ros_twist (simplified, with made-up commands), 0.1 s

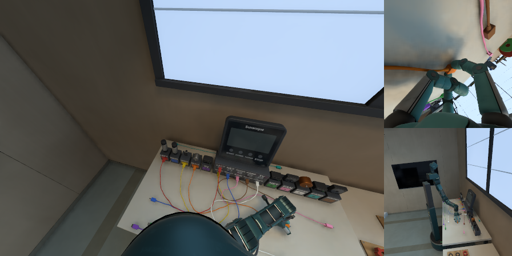R 156 -508 8, -29 -59 -75, -34 -67 66, 25, tips 0 30 106, 14 8 150, -15 8 150. Base. Head -8 45. Camera 110 -12 848, 70 -10 -71, -14 -99 0

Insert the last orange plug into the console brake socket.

twist: {linear: {x: 0.000, y: 0.000, z: 0.000}, angular: {x: 0.00, y: 0.00, z: 0.00}}
gripper: {position: 0.010}
thumb: {thumb_x: 0.000, thumb_y: 0.000, thumb_z: 0.000}
index: {index_x: 0.000, index_y: 0.000, index_z: 0.000}
middle: {middle_x: 0.000, middle_y: 0.000, middle_z: 0.000}
cmd_vel: {linear: {x: 0.000, y: 0.000}, angular: {z: 0.00}}
head: {pan: 0.00, tilt: 0.00}
